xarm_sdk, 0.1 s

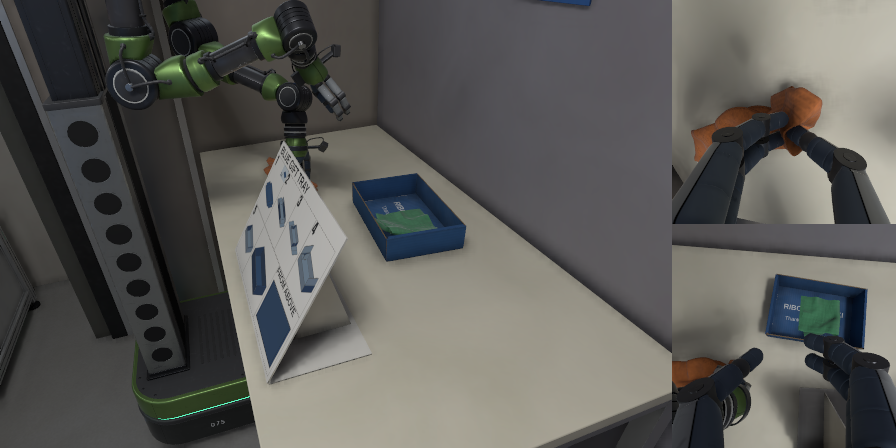R 463 -225 296, 50 0 -87, 16 -98 9, 42, tips 0 -30 145, 12 29 147, -12 29 146. L 395 -94 69, 16 32 -93, -41 -84 -36, 0, tips 0 10 145, 12 -4 146, -12 -4 146. Base. Camera 156 -1223 625, 24 81 -53, 95 -30 -4
right.set_servo_cartesian([462.7, -224.7, 295.9, 174.4, -29.3, 11.8])
right.set_gripper_position(285)
right.move_thumb(0.0, -30.5, 145.3)
right.move_index(11.5, 28.7, 146.6)
right.move_middle(-11.5, 29.0, 146.5)
left.set_servo_cartesian([395.0, -94.3, 69.2, -159.1, -0.3, -26.2])
left.set_gripper_position(0)
left.move_thumb(0.0, 10.3, 144.8)
left.move_index(11.5, -4.3, 146.1)
left.move_middle(-11.5, -4.5, 146.4)
base.move(0.0, 0.0, 0.0)

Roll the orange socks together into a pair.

right.set_servo_cartesian([462.6, -224.8, 295.8, 174.4, -29.3, 11.8])
right.set_gripper_position(289)
right.move_thumb(0.0, -30.7, 145.6)
right.move_index(11.5, 28.8, 146.7)
right.move_middle(-11.5, 29.8, 146.9)
left.set_servo_cartesian([394.5, -100.4, 62.2, -159.8, 0.4, -27.0])
left.move_thumb(0.0, -3.8, 138.3)
left.move_index(11.5, 6.5, 141.2)
left.move_middle(-11.5, 6.1, 140.8)
base.move(0.0, -0.1, 0.0)
